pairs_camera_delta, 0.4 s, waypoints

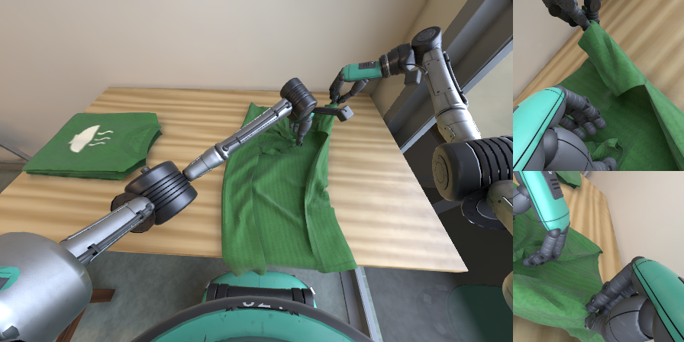R 262 -232 566, -20 44 87, -92 -38 -1, 0, tips 15 38 125, 22 51 126, 4 49 126, -12 47 122, -28 49 110. L 148 -113 569, 4 58 81, -38 76 -53, 35, tips 15 -22 124, 21 -72 125, 4 -72 125, -13 -73 122, -28 -74 109. Base. Head 3 46. Camera 1248, -1 -57 -82

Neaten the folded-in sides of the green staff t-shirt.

R: position x=+0 y=+0 z=+0 thumb thumb_x=+6 thumb_y=+45 thumb_z=-26 index index_x=-4 index_y=-27 index_z=-14 middle middle_x=+1 middle_y=-13 middle_z=-8 ring ring_x=+0 ring_y=+0 ring_z=+0 little little_x=+0 little_y=+0 little_z=+0 | L: position x=+1 y=+17 z=+17 rotation rx=+0.0 ry=+0.0 rz=+0.0 grip=+1 thumb thumb_x=+0 thumb_y=+0 thumb_z=+0 index index_x=+0 index_y=+0 index_z=+0 middle middle_x=+0 middle_y=+0 middle_z=+0 ring ring_x=+0 ring_y=+0 ring_z=+0 little little_x=+0 little_y=+0 little_z=+0 | base forward=+0 left=+0 turn_left=+0.0
